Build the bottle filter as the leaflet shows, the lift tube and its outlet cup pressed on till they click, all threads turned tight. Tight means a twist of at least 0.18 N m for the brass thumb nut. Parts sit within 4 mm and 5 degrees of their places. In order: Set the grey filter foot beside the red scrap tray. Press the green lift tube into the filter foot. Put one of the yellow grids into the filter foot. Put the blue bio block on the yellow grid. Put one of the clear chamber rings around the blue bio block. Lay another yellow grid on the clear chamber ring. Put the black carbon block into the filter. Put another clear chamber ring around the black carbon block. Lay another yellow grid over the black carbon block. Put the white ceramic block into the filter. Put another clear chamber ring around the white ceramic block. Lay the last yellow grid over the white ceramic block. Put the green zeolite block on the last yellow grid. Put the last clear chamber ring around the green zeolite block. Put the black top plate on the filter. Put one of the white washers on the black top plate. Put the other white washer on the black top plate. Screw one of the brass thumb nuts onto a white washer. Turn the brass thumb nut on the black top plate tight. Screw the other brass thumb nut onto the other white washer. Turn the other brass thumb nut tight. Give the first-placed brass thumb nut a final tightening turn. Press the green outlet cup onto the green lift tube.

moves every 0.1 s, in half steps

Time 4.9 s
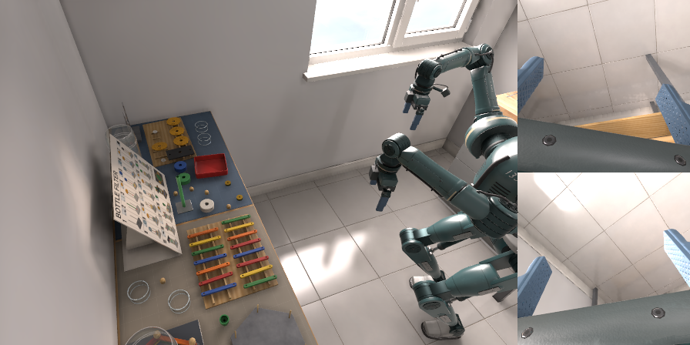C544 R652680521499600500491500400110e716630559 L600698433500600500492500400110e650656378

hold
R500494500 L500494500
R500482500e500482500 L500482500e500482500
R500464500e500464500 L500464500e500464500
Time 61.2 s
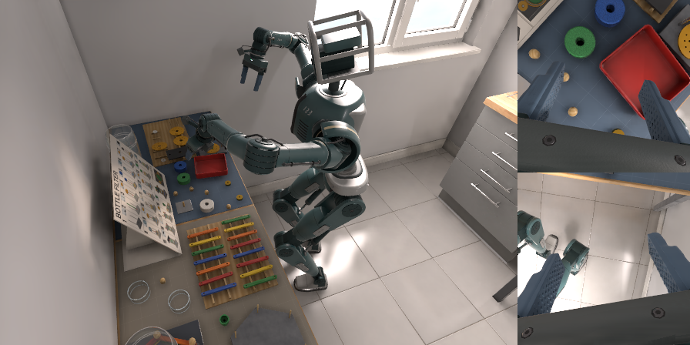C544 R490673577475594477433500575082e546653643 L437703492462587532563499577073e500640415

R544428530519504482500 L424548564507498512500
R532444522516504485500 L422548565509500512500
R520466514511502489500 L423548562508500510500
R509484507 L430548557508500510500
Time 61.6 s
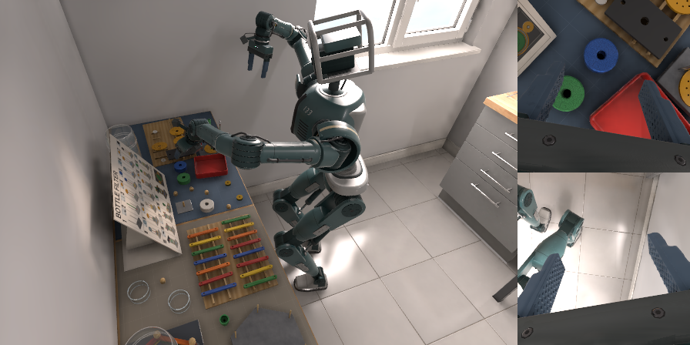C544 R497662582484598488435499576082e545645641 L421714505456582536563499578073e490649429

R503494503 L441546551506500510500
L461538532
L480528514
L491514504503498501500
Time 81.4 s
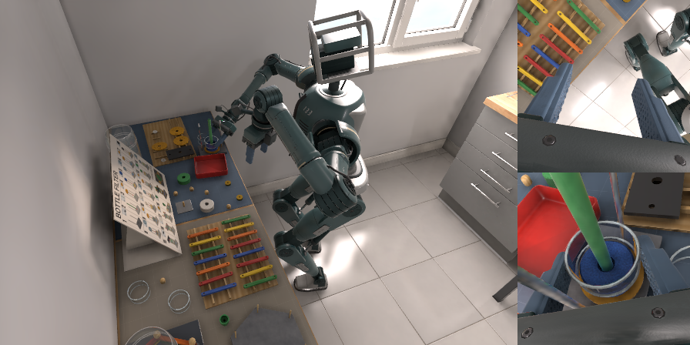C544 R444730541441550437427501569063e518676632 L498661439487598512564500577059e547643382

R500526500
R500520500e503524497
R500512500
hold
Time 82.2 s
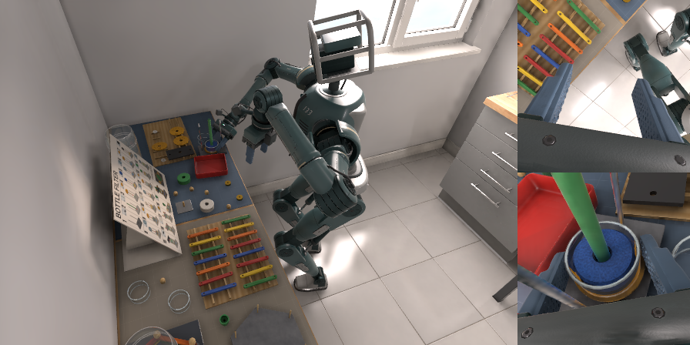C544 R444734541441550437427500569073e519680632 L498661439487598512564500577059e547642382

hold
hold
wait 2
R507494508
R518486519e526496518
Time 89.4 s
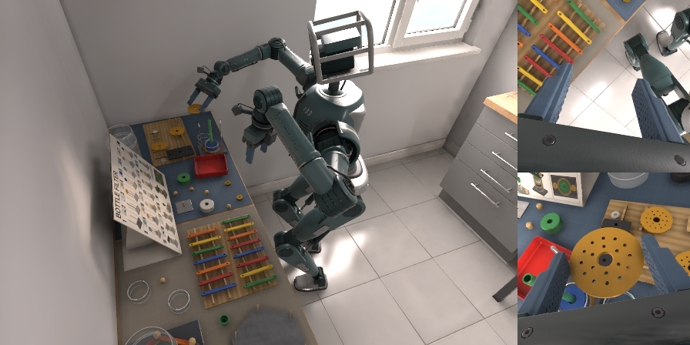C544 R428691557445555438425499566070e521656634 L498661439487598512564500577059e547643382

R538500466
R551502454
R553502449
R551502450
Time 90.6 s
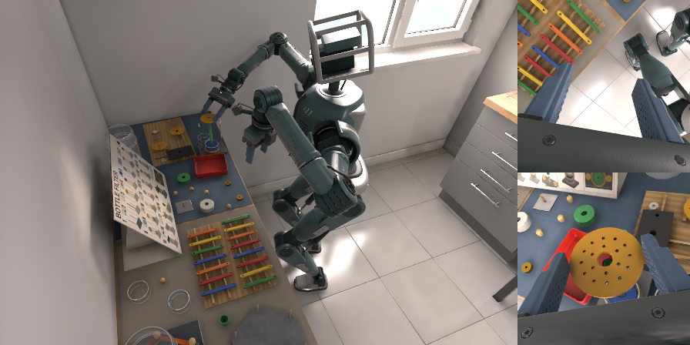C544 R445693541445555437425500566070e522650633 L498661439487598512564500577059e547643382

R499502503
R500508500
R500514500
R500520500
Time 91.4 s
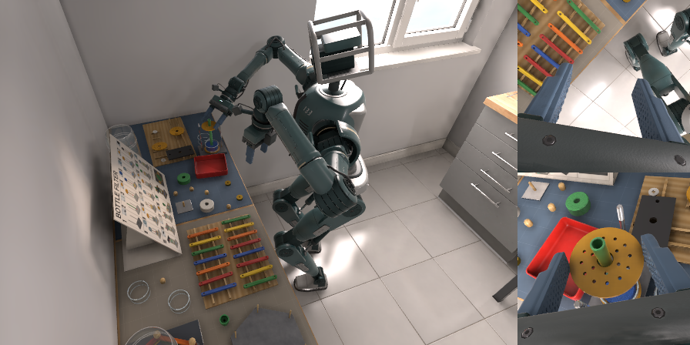C544 R444705542445555438425500567070e520654633 L498661439487598512564500577059e547643382

R501574502
R500576500e485544495
R500572500e488542496
R500562500
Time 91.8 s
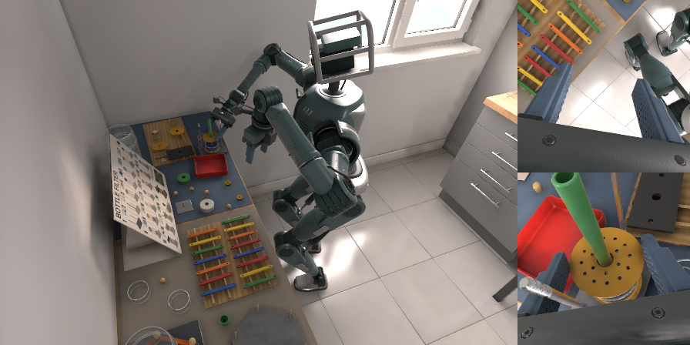C544 R444721542445555438425500567070e517663632 L498661439487598512564500577059e547643382

R501552502
R500538500
R500524500
R500510500
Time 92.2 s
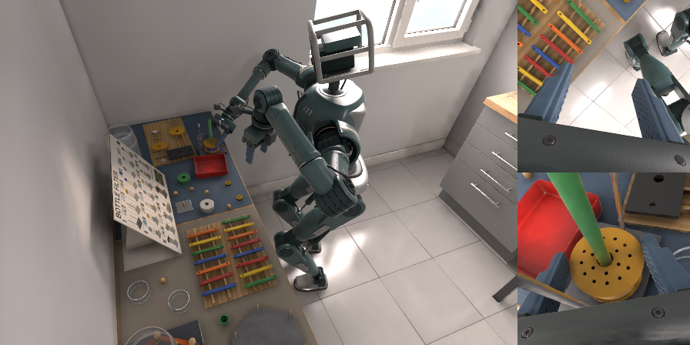C544 R444728542445555438425500567070e516669632 L498661439487598512564500577059e547642382

hold
hold
R500500500500500500512
hold
hold
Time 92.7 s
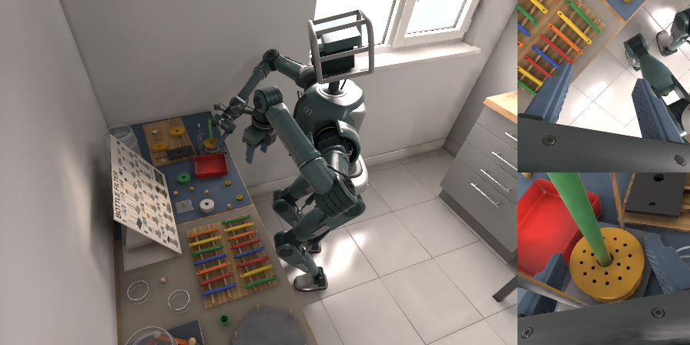C544 R444728542444555438425500567081e516670632 L498661439487598512564500577059e547642382

hold
hold
hold
R508496510
R516488519
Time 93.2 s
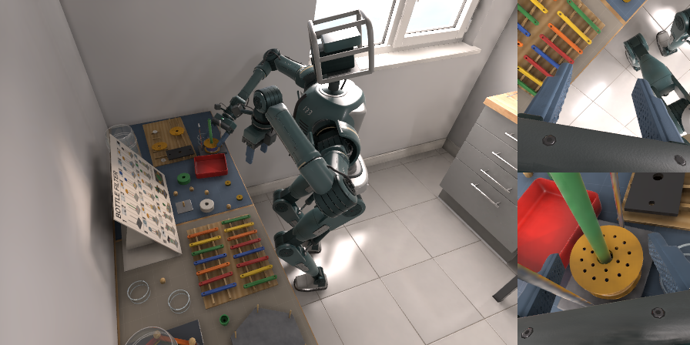C544 R445727543444555438426500567082e517669632 L498661439487598512564500577059e547642382

R530472533
R540458547
R549444558
R548436563500502500491e598486541
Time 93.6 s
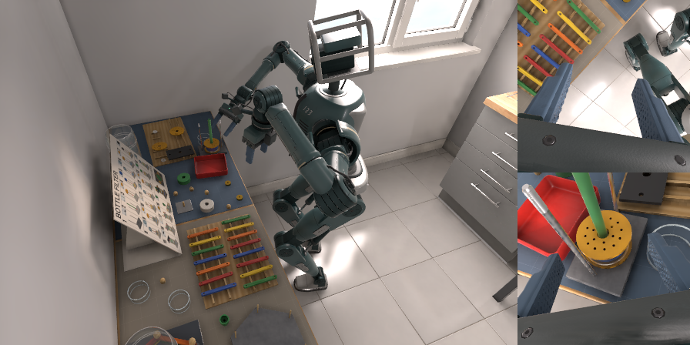C544 R454718553444555438426500567082e529662639 L498661439487598512564499577059e547642382

R514436559501512502500e581512533
R474444560501520502500
R438462567499526503500
R422484576498526501500
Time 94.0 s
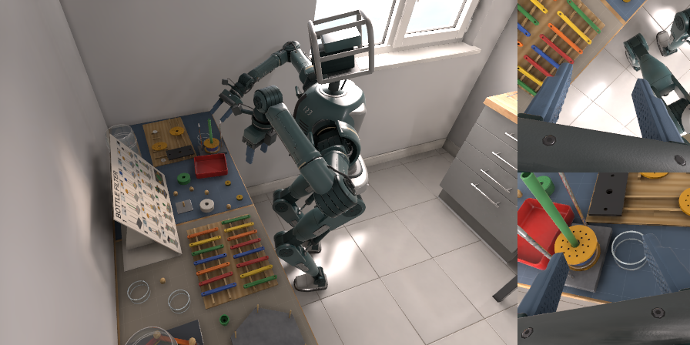C544 R447708567435554447436499577073e540663643 L498661439487598512564500577059e547642382

R415498580498528501500
R415502580501528502500
R423512573501526502500
R435522564501524502500
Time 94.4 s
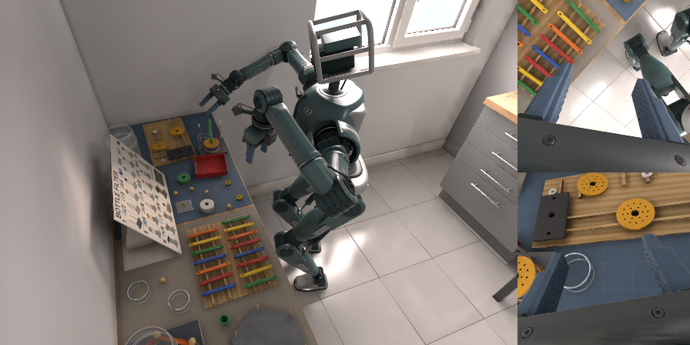C544 R431709583426553460452499588073e536663642 L498661439487598512564500577059e547643382

R457528543499518503500
R478526521501512502500
R494516507500506500500
hold
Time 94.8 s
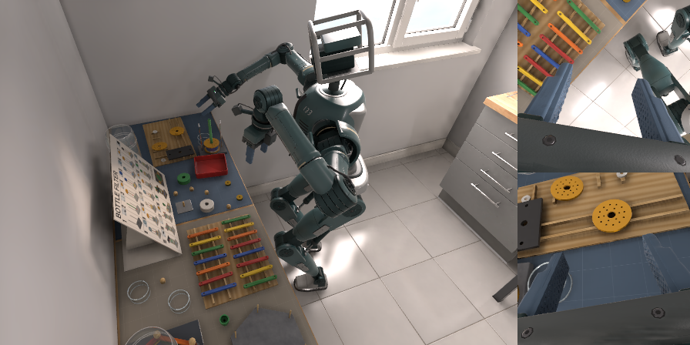C544 R427714587423553465459500591073e533664641 L498661439487598512564500577059e547643382

R500500500
hold
B501500501
B506501509
B516503525
B527506542
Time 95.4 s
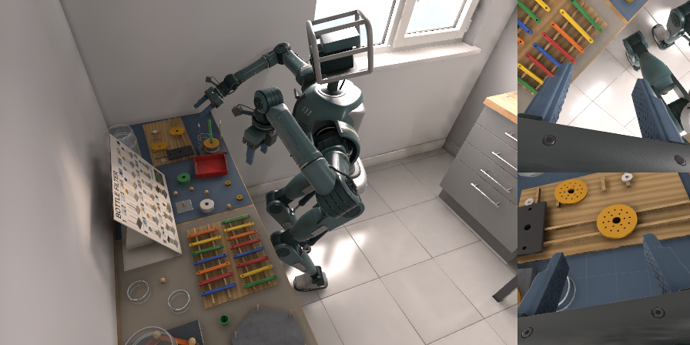C544 R422713582423552463456499590073e526665639 L498661437486598511561500579059e548642380

B536508556
B542510565
L499500498 B544511568
B542510566
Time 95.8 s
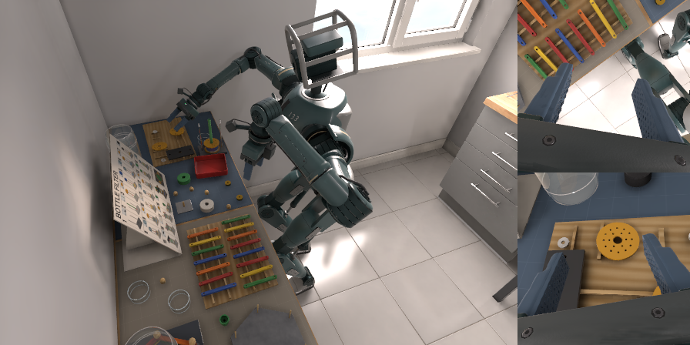C544 R395714549431553450441500581073e488664624 L496661420485598509546500589059e555643373

B537509560
B530507548
B520504531
B508501513
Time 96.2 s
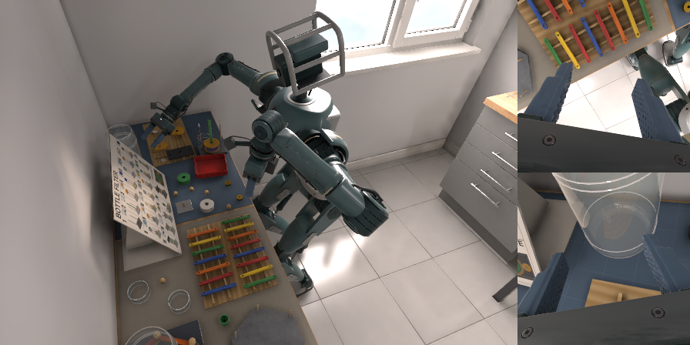C544 R378714519439553441430499571073e460664607 L497661406484598507533499594059e562643369

hold
hold
hold
hold
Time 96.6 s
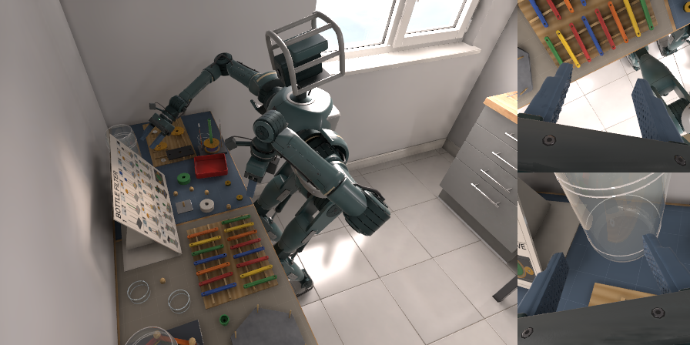C544 R378713519440553440430499571073e459664607 L497661406483598506533500594059e563643369

hold
hold
R509500505
R520500514500502500500
R537500533500508500500
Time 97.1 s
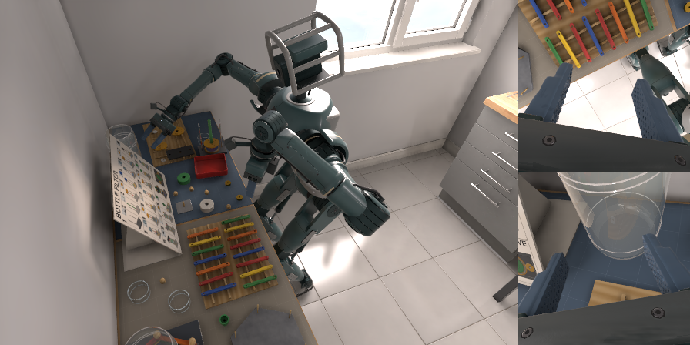C544 R380714521439553441430499571073e461665608 L497661406484598506533500594059e563643369

R539498551498514501500
R506498564498524501500
R464500568499530503500
R427502561499532503500
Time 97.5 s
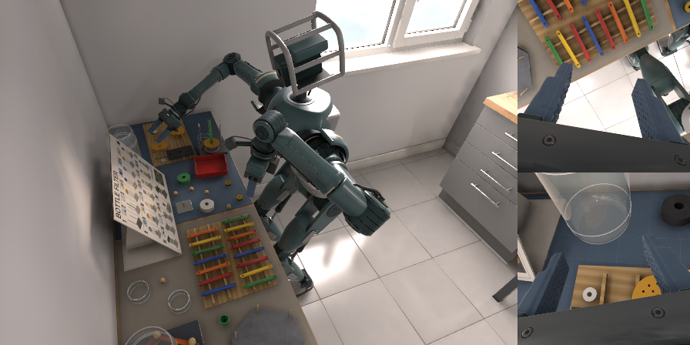C544 R382713533430552450442500581073e469667614 L497661406483598506533500594059e563643369

R408504551498530501500
R398508536500526500500
R395512524501522502500e439498453
R397520506501516502500e434498440
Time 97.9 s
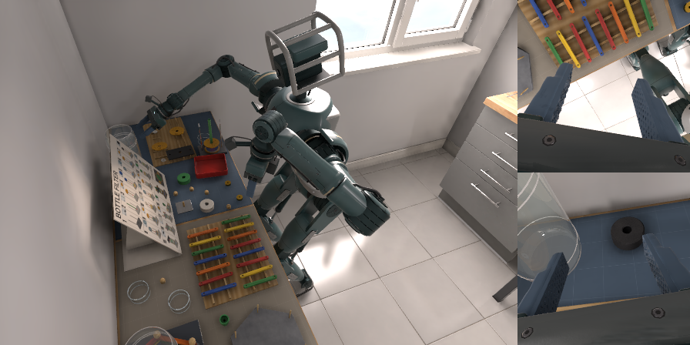C544 R362715541422551464458500591073e460668607 L497661406483598506533500594059e563643369

R401524494499512503500
R412532485500508500500
R427534483500506500500
R453532489
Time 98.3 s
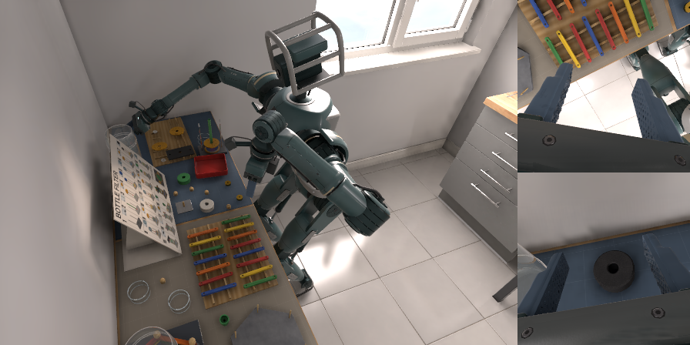C544 R343721539420551469464501593073e448669594 L497661406483598506533500594059e563643369

R478528494
R493516498
hold
hold
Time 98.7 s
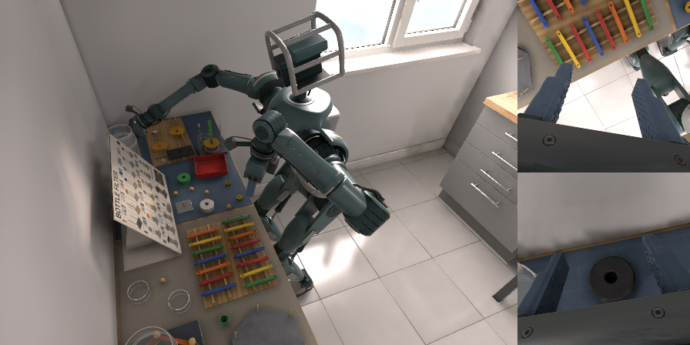C544 R340725538419550469464501593073e446671591 L497661406483598506533500594059e563643369

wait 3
R501500502
hold
R501500502
hold
hold
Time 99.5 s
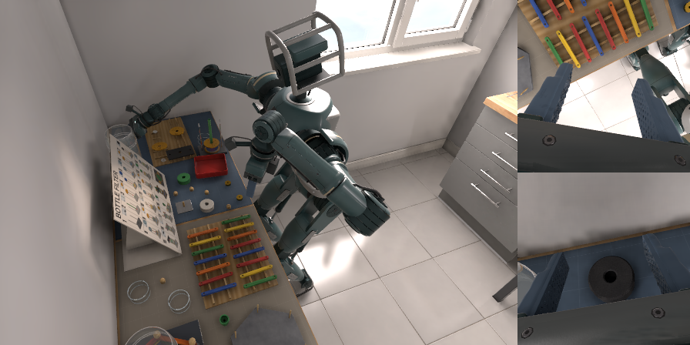C544 R340725539419550469464501593073e446671591 L497661406484598506533500594059e563643369

R500508500
R499518498
R499532498
R499542498
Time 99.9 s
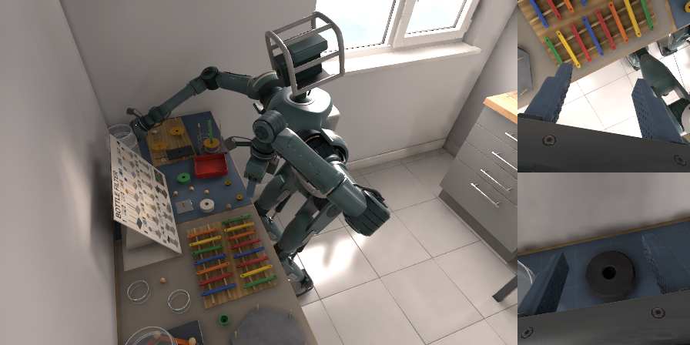C544 R340729538419550469464501593073e446674590 L497661406484598506533500594059e563643369

R500548500
R499546498
R500534500
R500520500
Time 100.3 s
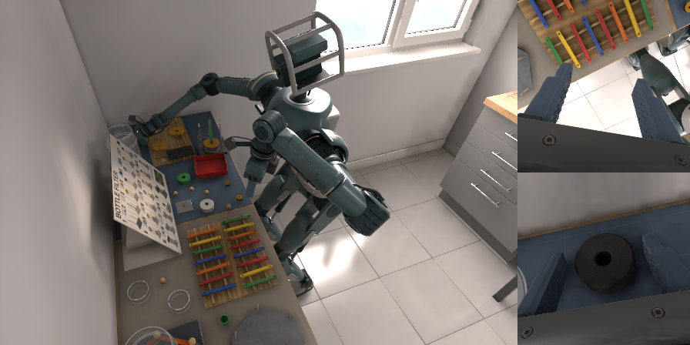C544 R340738538419550469465501593073e445680588 L497661406484598506533500594059e563643369

R500510500
hold
hold
R501500502500500500477
hold
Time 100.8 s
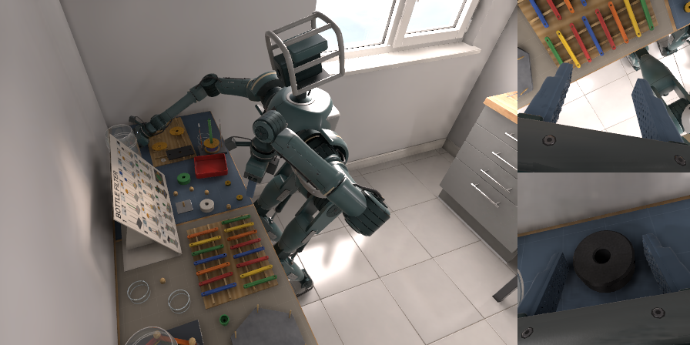C544 R340738538419550469464501593073e445681588 L497661406484598506533500594059e563643369

hold
hold
hold
hold
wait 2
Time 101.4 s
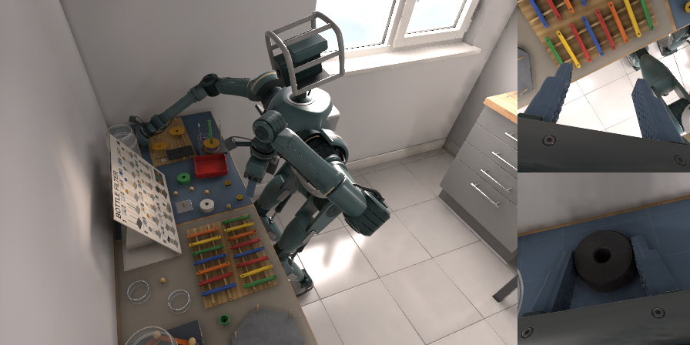C544 R340738538419550469464501593053e445681588 L497661406484598506533500594059e563643369

R502488499
R504472499e498474507
R513446501500498500500
R526426507500496500500
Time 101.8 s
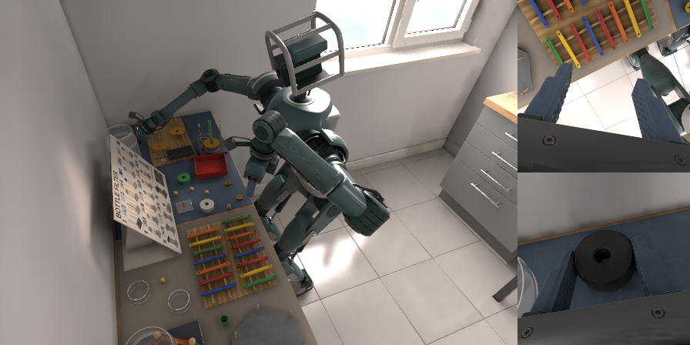C544 R342731538420550468464501593053e446677590 L497661406484598506533499594059e563643369

R541410512500496500500
R550404513500494500500
R554402511500494500500e545450555 Le500500500
R554404511500494500500e550458551
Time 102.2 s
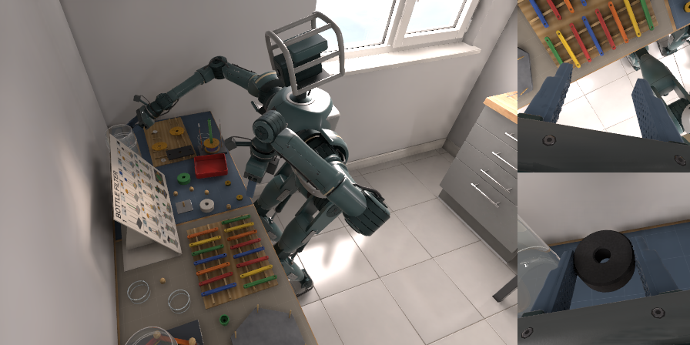C544 R353711541421550466460500592053e454666602 L497661406484598506533500594059e563643369

R557404510500492500500e551472549
R564410509499488498500e555486547
R576420502500482500500e561492547
R590438493500474500500
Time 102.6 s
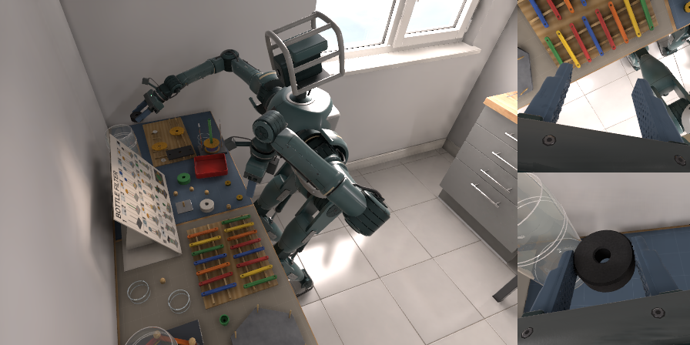C544 R367693543424550458452500587053e466662612 L497661406484598506533500594059e563643369

R599462483500468500500
R602482480500462500500
R601494478500460500500
R597496475500460500500
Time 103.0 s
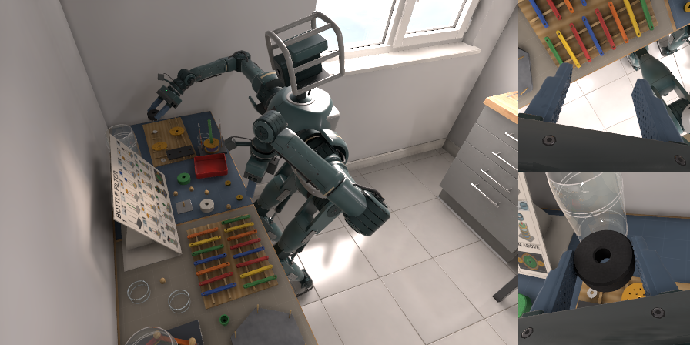C544 R388690538437550440431499572053e479666619 L497661406484598506533499594059e563643369

R587498470500460500500
R566500466500462500500
R526500457500466500500
R489500451499470498500
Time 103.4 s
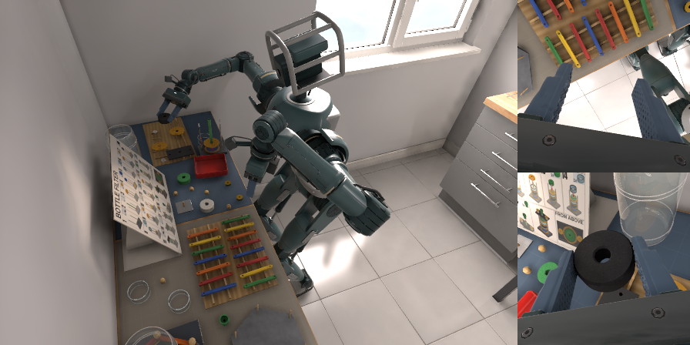C544 R399690531454551427415499552053e482668621 L497661406483598506533500594059e563643369

R471502460499480498500
R473502474500490500500
R485498489
hold
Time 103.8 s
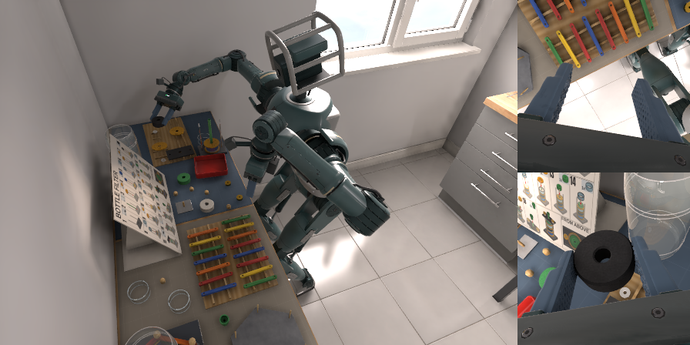C544 R394690526460551424411499546053e473664617 L497661406483598506533500594059e563643369

hold
hold
B498502496
B494506483
B487513466
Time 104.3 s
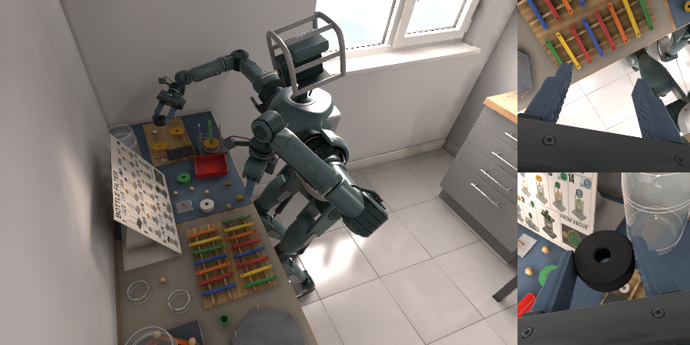C544 R397690529458551425413499549053e477664617 L496661406484598507536499593059e561643368

B482520450
B478525439
B476527432
B475527431
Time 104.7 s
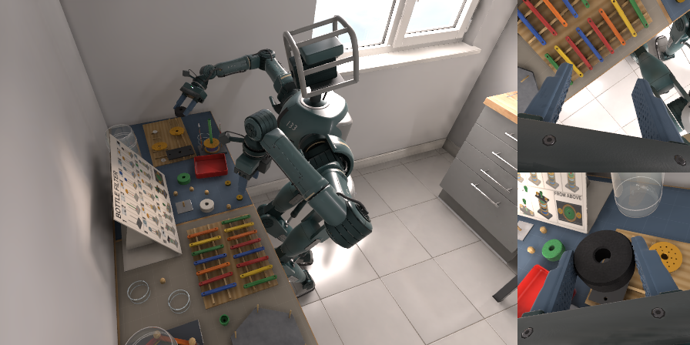C544 R417690548445551434423499564053e508664621 L492661409485598509552499586059e551643360

B477526435
B481522446
B486516460
R498502501 B493508478
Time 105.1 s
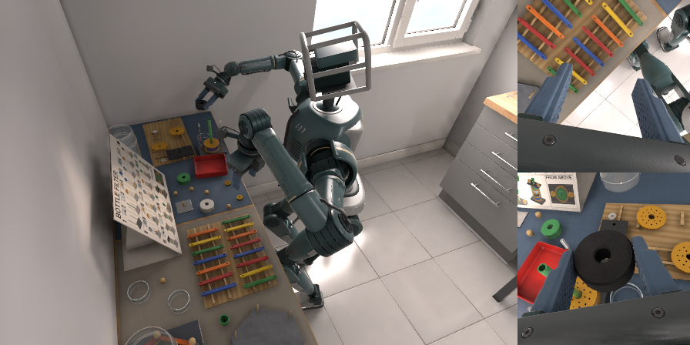C544 R435690560436551443433499574053e539664618 L490661412487598512564499577059e539642355

hold
hold
hold
hold
